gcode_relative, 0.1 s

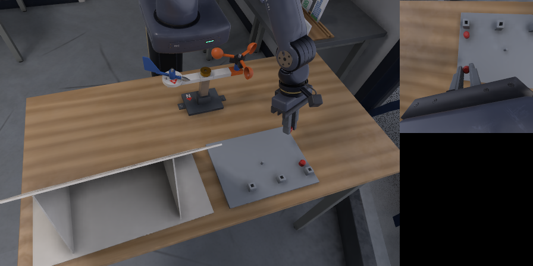R 578 194 71, 32 12 -94, 35 -94 0, 16. Base. Camera 909 -227 665, -53 23 -82, 31 95 7

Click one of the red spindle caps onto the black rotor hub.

G91 G1 X-10.7 Y-4.5 Z19.3 A-0.2 B0.1 C0.8 S0.0
